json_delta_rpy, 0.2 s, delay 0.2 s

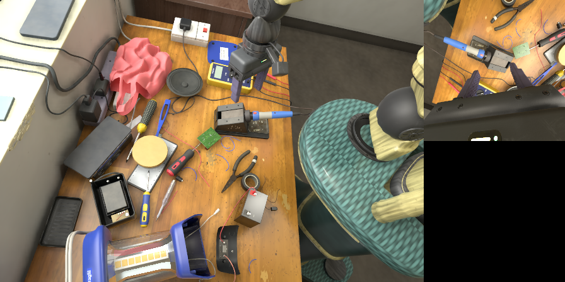R 343 189 156, -16 1 -99, 6 100 0, 66. Camera 142 576 638, 26 -41 -88, -63 -76 16

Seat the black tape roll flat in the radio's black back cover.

{"arm": {"position": {"x": -31.0, "y": 16.8, "z": -18.3}, "rotation": {"roll": 0.8, "pitch": 7.9, "yaw": -3.4}}}
